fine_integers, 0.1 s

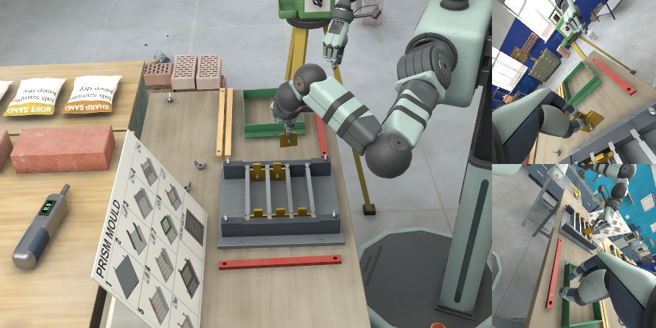R 342 1 149, 0 0 -100, 10 99 0, 8, tips 13 24 105, 13 54 105, 5 36 62, -8 34 55. L 362 331 138, 3 -6 -100, -57 82 -7, 0, tips 14 -32 104, 15 -46 106, 6 -38 53, -8 -36 46. Base. Camera -108 1526 1065, 34 -70 -63, -91 -41 -5
34206,73,14870,1579,31357,37,846,1286,2429,10488,1290,5426,10529,546,3644,6234,-829,3394,5517,36186,33134,13801,-9427,29811,-1016,0,1359,-3220,10400,1475,-4574,10574,572,-3776,5310,-836,-3641,4646,0,0,0

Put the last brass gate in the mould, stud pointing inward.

34207,81,14903,1584,31347,34,821,1294,2435,10487,1273,5407,10532,543,3638,6237,-827,3394,5527,33291,35449,13212,-7356,30514,-876,0,1557,-4305,10002,1582,-3380,10070,572,-3777,5301,-834,-3645,4639,2,-3,-3
